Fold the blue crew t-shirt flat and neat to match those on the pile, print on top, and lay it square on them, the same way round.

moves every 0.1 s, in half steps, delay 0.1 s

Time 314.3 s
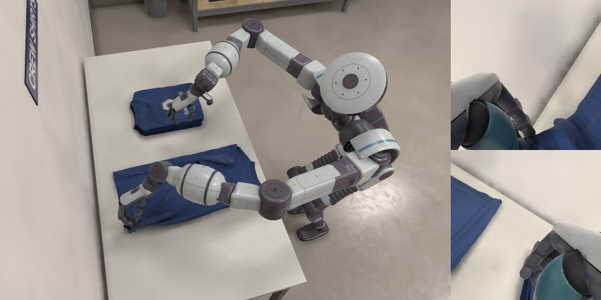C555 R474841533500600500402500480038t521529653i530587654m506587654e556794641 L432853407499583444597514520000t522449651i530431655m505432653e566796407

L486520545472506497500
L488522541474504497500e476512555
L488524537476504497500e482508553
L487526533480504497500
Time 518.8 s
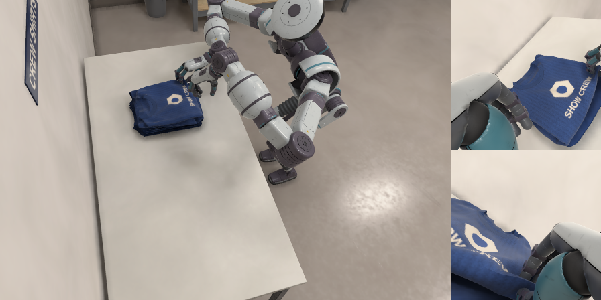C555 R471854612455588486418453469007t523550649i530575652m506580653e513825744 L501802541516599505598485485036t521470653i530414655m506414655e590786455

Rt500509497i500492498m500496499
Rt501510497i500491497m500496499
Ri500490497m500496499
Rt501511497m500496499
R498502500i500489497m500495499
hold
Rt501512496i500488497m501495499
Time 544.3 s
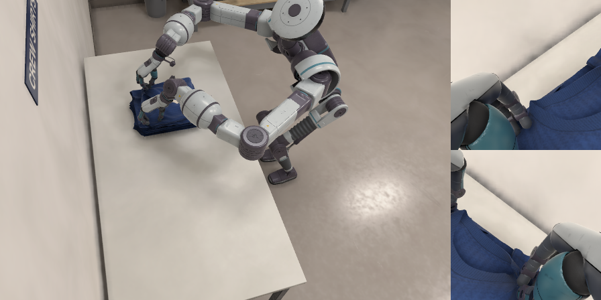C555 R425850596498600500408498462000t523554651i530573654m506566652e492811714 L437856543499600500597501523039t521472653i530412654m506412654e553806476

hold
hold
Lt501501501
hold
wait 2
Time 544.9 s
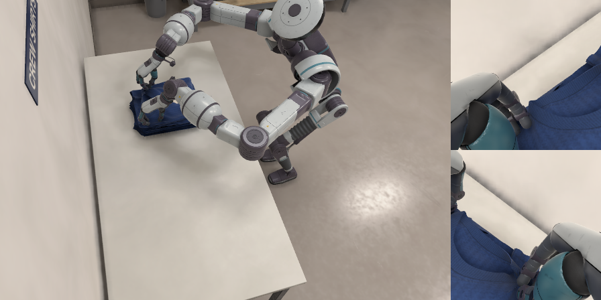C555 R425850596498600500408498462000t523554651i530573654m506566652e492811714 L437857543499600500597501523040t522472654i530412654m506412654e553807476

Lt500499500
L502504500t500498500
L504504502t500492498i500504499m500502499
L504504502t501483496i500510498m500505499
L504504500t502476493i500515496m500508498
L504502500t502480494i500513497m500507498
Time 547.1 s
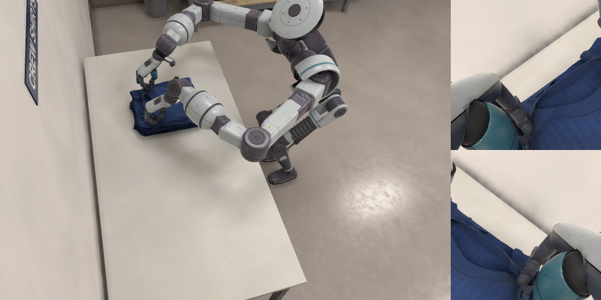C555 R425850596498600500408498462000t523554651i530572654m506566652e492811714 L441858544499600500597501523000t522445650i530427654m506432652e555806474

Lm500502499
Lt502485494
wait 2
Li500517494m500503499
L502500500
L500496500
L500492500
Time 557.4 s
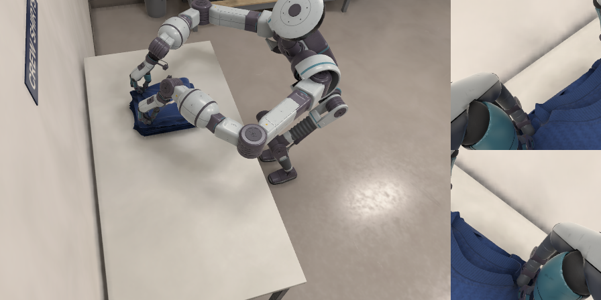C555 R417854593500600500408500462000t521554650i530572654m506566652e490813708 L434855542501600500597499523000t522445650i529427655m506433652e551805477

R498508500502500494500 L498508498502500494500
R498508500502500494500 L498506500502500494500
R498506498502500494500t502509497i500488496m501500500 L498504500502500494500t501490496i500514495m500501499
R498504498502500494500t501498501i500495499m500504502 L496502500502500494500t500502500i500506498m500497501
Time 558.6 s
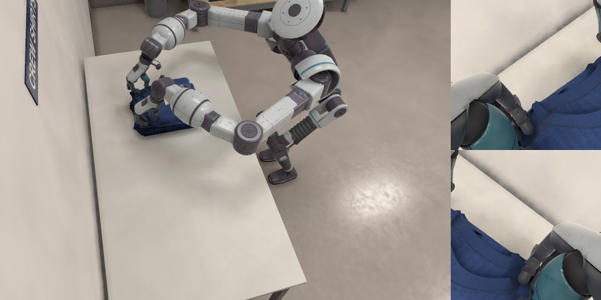C555 R416855593513599504408513462023t521535654i530578655m506578655e488812702 L432856542513599504596486523021t521465653i530423654m506423654e547805482

R494498498502500494500t500499500i500506500m500504500 L494498498502500496500t500501500i500495500m500495500
R494498498 L494500498502500496500
R496500498502500498500 L496500498500500496500
hold
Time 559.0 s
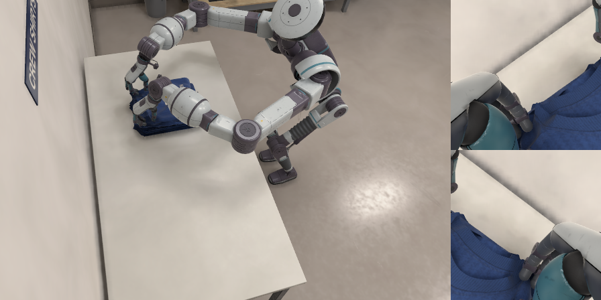C555 R415855592516599505409517462030t521533654i530584655m506582655e487811700 L431856541516599505596483523028t521466653i530418654m506418654e545805483

hold
hold
R500482500 L500482500e500484500
R500464500m500501500 L500464500t500501500m500499500e500476500
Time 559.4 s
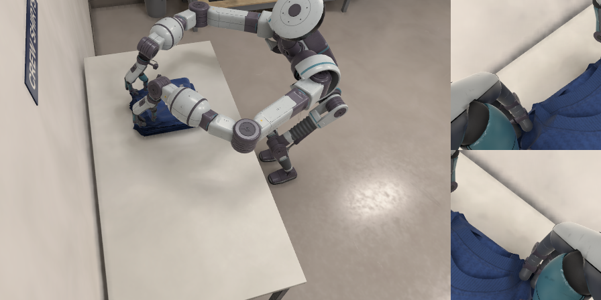C555 R415855593516599505409517462030t521533654i530584655m506582655e487811699 L431856541517598505596482523028t521466653i530418654m506418654e545805484

R502450500i500499500 L502450502e498472502
R506452502t500500499 L506450502i500499500
R508450504500498500500 L508448502500502500500
R510452508t500499500m500501500 L514450499502504500500t500501500m500499500
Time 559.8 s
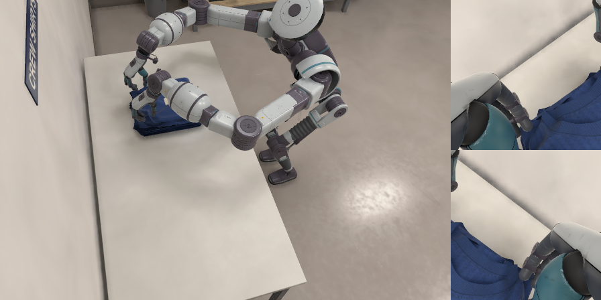C555 R415845593516599505409517462030t521533653i530584655m506583655e487807699 L431846541517598505596483523030t521467653i530417654m506417654e545799484

R517450515498496498500 L522448499502506500500
R525450523498494498500 L530450495502508500500i500499500
R535450530500494500500e512476538 L542450494500508500500e527476475
R542450536500494500500t501499500i500501500m500501500 L548450494500508500500t500501500e533474473
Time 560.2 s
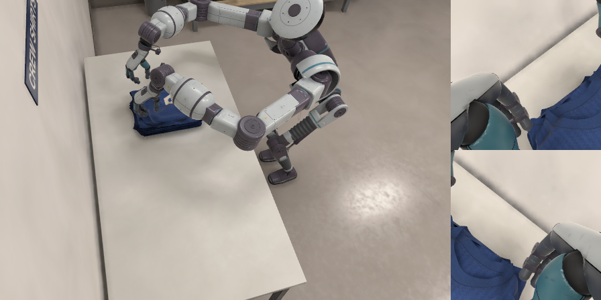C555 R419835596516599505410517459031t521532654i530584655m506584655e488804702 L436836541517598505597483518031t521468653i530416654m506416654e548796481

R548452540500494498500 L556450492502508500500m500499500e539478468
R550452544498494498500 L562452493502508500500i500499500
R552458544500494498500 L564456493502508498500
R552460544500494498500t500499500i500501500m500501500 L564458493502510498500t500501500
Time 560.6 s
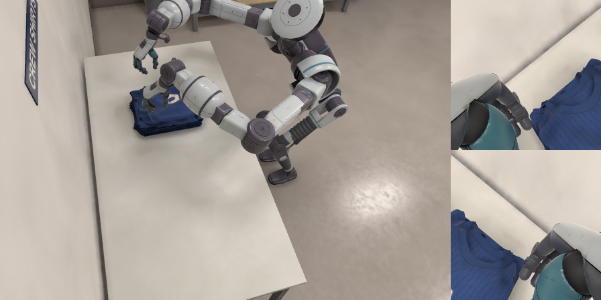C555 R430825605516599505412516455033t522531654i530585655m506585655e492799713 L448825539516599504598484512033t521468653i530415654m506415654e555792474

R552462540500492498500 L562462495502510498500
R550464536500492496500 L562464497502510498500m500499500e539488474
R550464534498492496500 L560464499502510500500e539484476
R552466534498490498500 L560466501502510500500t501501500i500499500
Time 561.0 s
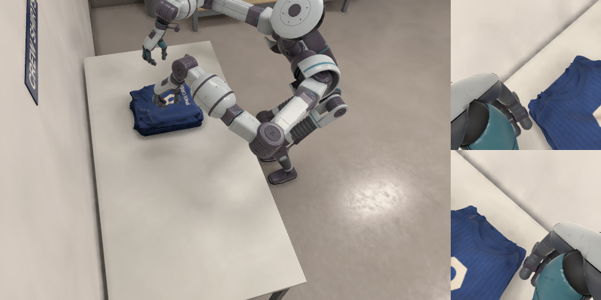C555 R440817612516599505415516451035t521531654i530585655m506586655e496798722 L461817538516599504599484505034t521469653i530415654m506414654e564790468

R554470534500490498500t500499500i500501500m500501500 L562468503504510498500
R552472534500490498500 L562470501502510498500t500501500m500499500
R549472532498490498500e524490539 L560472501502510498500t500501500
R551474532498492496500e524490537 L560476503502508498500t500501500i500499500e537490478
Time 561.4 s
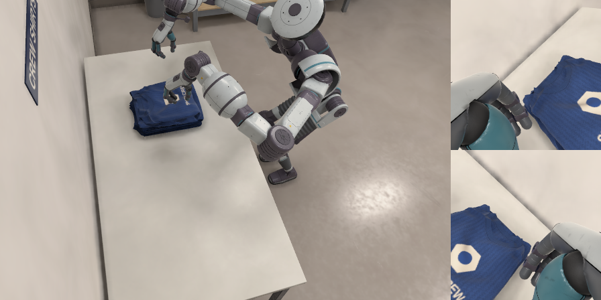C555 R451811619515599505418516444036t521530654i530586655m506586655e501796730 L474810539516599504599484498036t521470653i530414654m506414654e572788463

R551476530500492496500t500499500e521490531 L560476505502508498500
R549478528500492498500 L558476505502508500500t500501500m500499500
R547482526498492498500i500501500m500501500 L556482504502508500500
R543486524498492498500 L552486504502508498500t500501500i500499500
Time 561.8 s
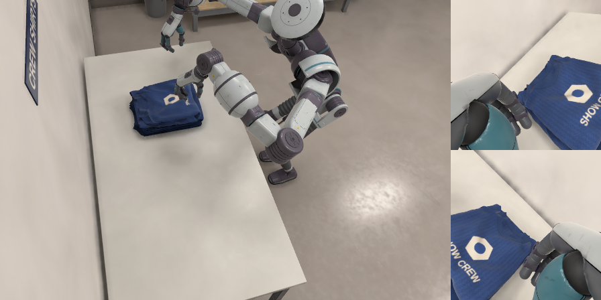C555 R462806625516599505422516440037t521529654i530586655m506587655e506794738 L487805540516599505598485492038t521471653i530413654m506413654e580786459

R539488522500494498500t500499500i500501500 L548488504502506498500
R539490520500494498500 L546490506502506498500t500501500m500499500
R535490518500494498500t500499500i500501500m500501500 L542490504502506498500
R531492515 L534492504
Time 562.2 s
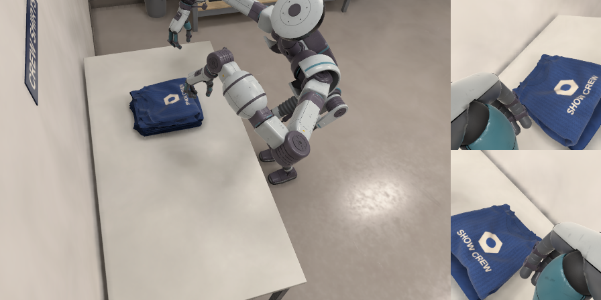C555 R471803630516599505425515436039t521529654i530588655m506587655e511794744 L497803540516599505598485487039t521472653i530412654m506412654e586787456

R516496509500498498500 L520496501500502500500
R506500504 L506500500500502500500
hold
hold
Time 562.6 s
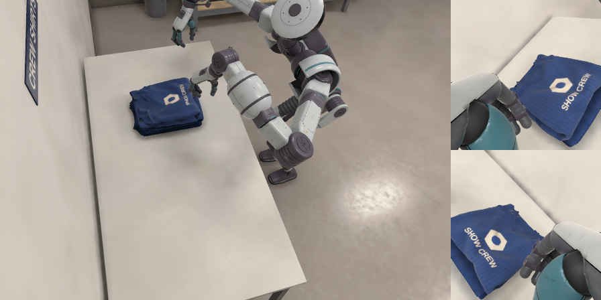C555 R474802632516599505426516435040t521528654i530588655m506588655e513794746 L501802541516599505598485485040t521472653i530412654m506411654e589787455

hold
hold
L488502507t500499500
L472508511500498500500t501495500i500502500m500501500e480492509
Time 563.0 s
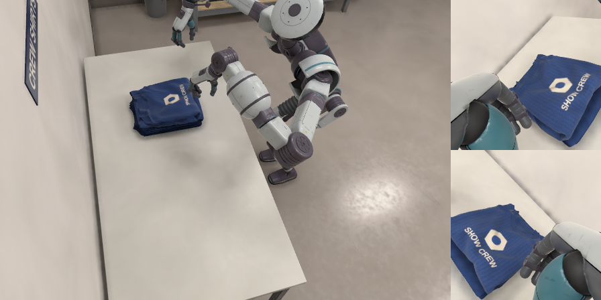C555 R474802632517598505426516435040t521528654i530588655m506588655e512795746 L501802541516599505598484485040t521472653i530412654m506411654e589787455

Re502494502 L461512516500496500500t500499500i500500501
L459514516t500498500i500503500m500504500
L457514518498496500500t500495499i500504499m500502500
L453518518t500500501i500502500
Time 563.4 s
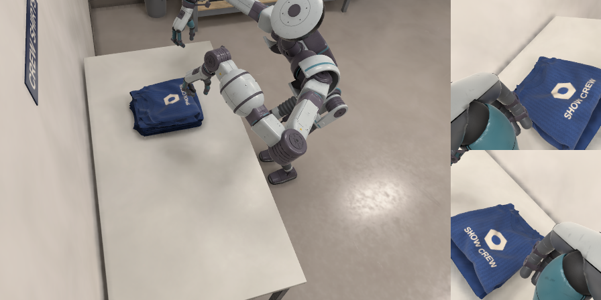C555 R474803632517598505426516435040t521528654i530588655m506588655e513794746 L493804544517598505598484487034t522469653i530414655m506414654e583786457

L449518520500496502500t500499500i500502500m500502500
L447520520500496502500t500496499i500503499
L445522520498494502500t500499500i500501500m500501500
L443526523t500499500i500502500m500503500
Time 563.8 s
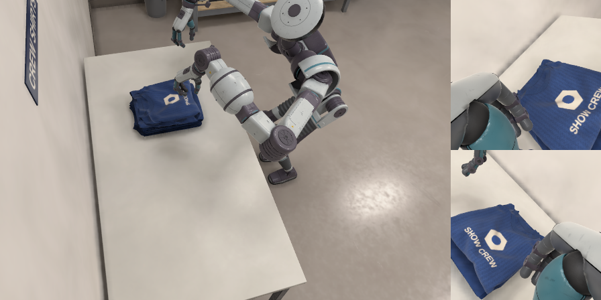C555 R474803631517598505426516435040t521528654i530588655m506588655e513794746 L482808548517598505598484490028t522465653i530418654m506416654e574787462

L441526525498494502500t500497500i500501500m500501500
L441528525t501489498i500506499m500504499e457498528
L441528523500494502500t500499500i500501500m500502500e457498530
L439530523500494502500t500501500m500501500
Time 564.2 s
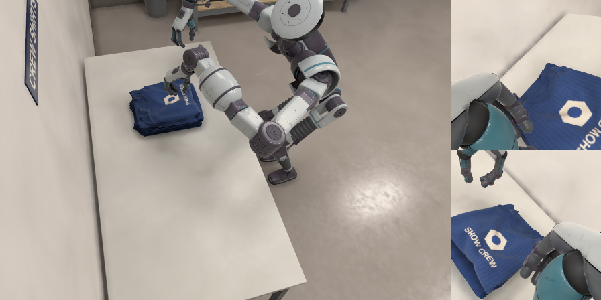C555 R474803632517598505426516435040t521528654i530588655m506588655e513794746 L470814553516599504598484494019t522459652i530421654m506419654e564787468

L439532523498494502500t500494498i500504499m500503499
L439534523498494502500t500500501i500501501m500502501
L439534525498494502500i500502501m500503501
L439534525498494502500t500501500i500499500m500500501
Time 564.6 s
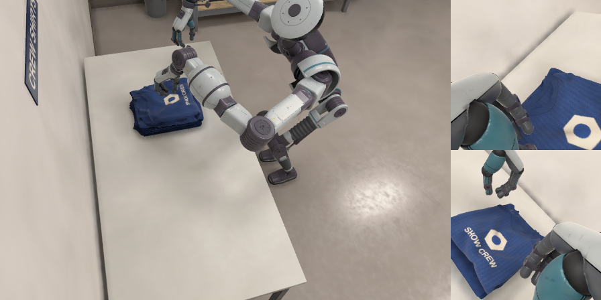C555 R474803632517598505426516435040t521528654i530588655m506588655e513794746 L457821558516599504599484498017t522459652i530422654m506421654e555789475

L439536527498494502500t500501500i500501500m500501500
L439538525498492502500t500499500i500502500m500501500e458508540
L439538525t500491498i500507498m500504498e466508536
L443536523500494504500t500500501i500501500m500503500
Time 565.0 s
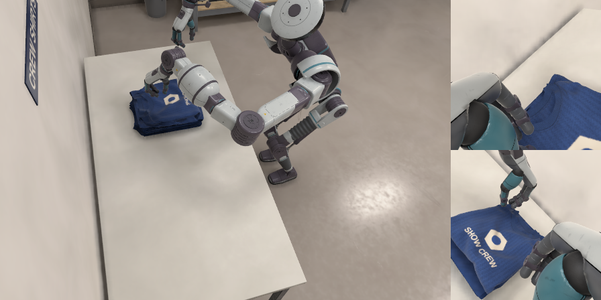C555 R474803632517598505426516435040t521528654i530588655m506588655e513794746 L444829564516599504599484503016t522460653i530424654m506423655e545792484

L447538520500494504500t500502501m499500500
L453542518498492502500t500498500i500501500m500501500
L457542516498494502500t499500500i500500501m500501500
L461542514498494502500t500497500i500503500m500504500
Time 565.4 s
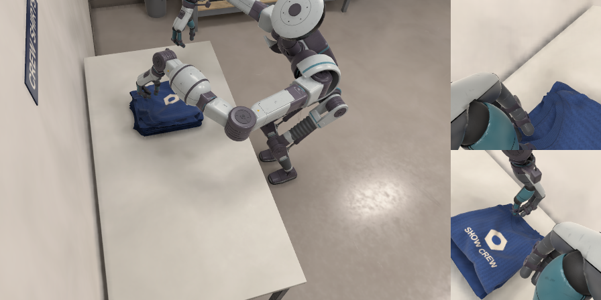C555 R474803631517598505426516435040t521528654i530588655m506588655e513793746 L433837568515599504599485508011t522457653i530426654m506425654e538795492

L466542511i500503501
L472542507498496502500t500495499i500503499m500501500e485514519
L478544505t500501500i500501500m500501500e492514510
L482544505500498502500t500498500i500503500m500504500e490518510
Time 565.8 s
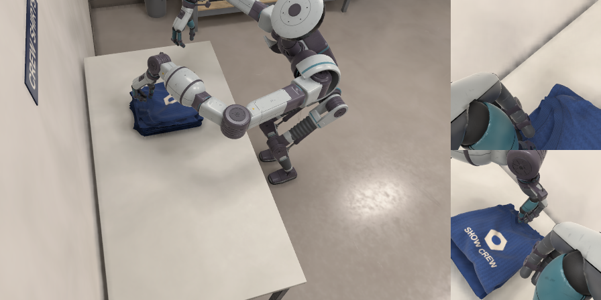C555 R474803632517598505426516435040t521528654i530588655m506588655e513793746 L426846570514599504598485511005t522454652i530429654m506428654e534798497

L486542503t500498501i500504500e492520508
L488540503i500505500m500505500
L492526502t500496500i500505500m500504500
L498516502t500498500i500501500m500501500
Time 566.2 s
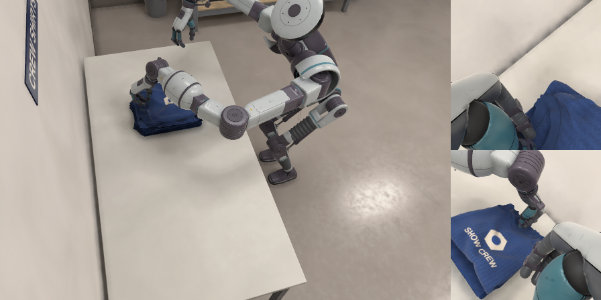C555 R474803632517598505426516435040t521528654i530588655m506588655e513794746 L424854571514599504598486511000t522452653i530433655m506433654e532802499

L500508500t500491498i500505498m500502499
L502508498t501483494i500511496m501505498
L500508498t502482493i499512495m501506497
L500508500t501490496i499508497m500502499
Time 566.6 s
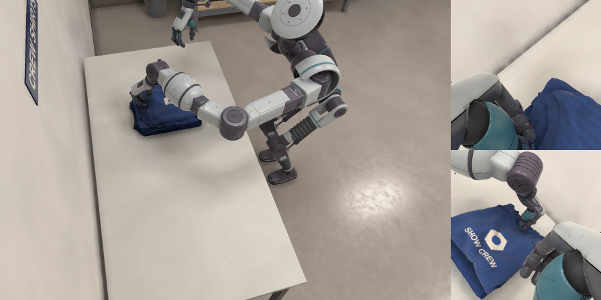C555 R474803632517598505426516435040t521528654i530588655m506588655e513794746 L424856571514599504598486511000t521447652i530435655m506437653e532804499

Lt501499500i500503499m500499501
Lt501500500i501502500
L500500500t501496498i500504498
Lt502485494i499511495m500504498
Lt503476490i499517492m500507496
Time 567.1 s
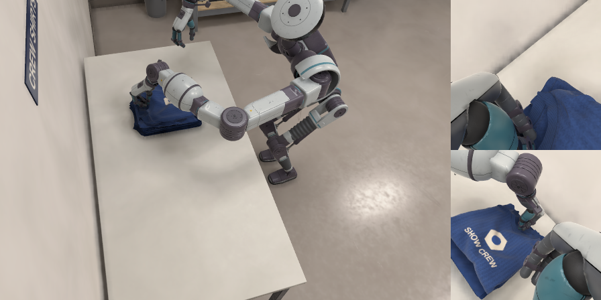C555 R474803632517598505426516435040t521528654i530588655m506588655e513794746 L424857571514599504598486511000t521448652i530435654m506436654e532804499

L500502500
L500504500i498516493
hold
Li498516493
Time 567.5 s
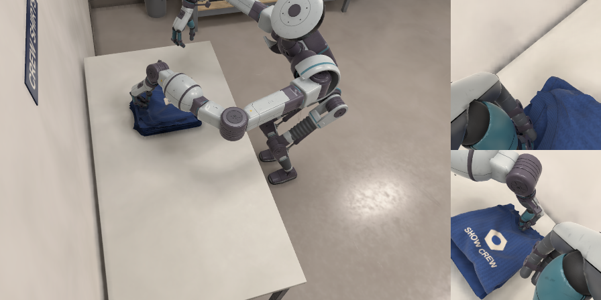C555 R474803632517598505426516435040t521528654i530588655m506588655e513794746 L424858571514599504598486511000t520446652i529435654m506438653e532805499

hold
hold
L500502500
L500504500
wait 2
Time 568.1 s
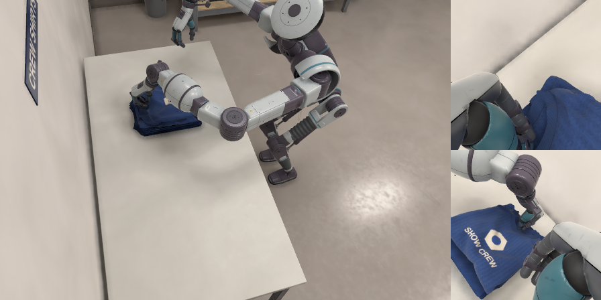C555 R474803632517598505426516435040t521528654i530588655m506588655e513794746 L424858571514599504598486511000t520446651i529435654m506438653e532805499

hold
L500502500
L500504500
hold
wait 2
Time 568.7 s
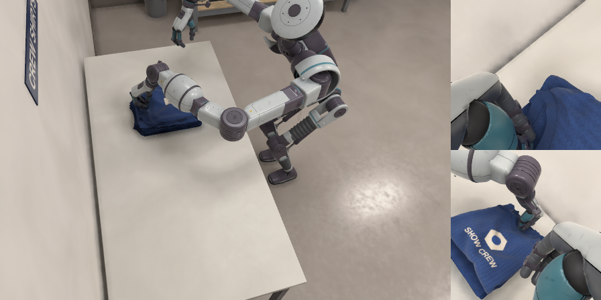C555 R474803632517598505426516435040t521528654i530588655m506588655e513794746 L424859571514599504598486511000t520446651i529435654m506438653e532805499

L500502500
L500504500
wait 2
L498502500
L494502498
L492502498
L492502498
L492502498
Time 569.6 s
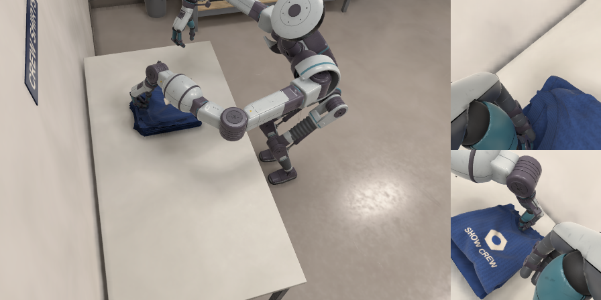C555 R474802632517598505426516435040t521528654i530588655m506588655e513794746 L423859571514599504598486511000t520446652i529435654m506438653e532806500

L492502496
L494502496
L494502496
L492502498
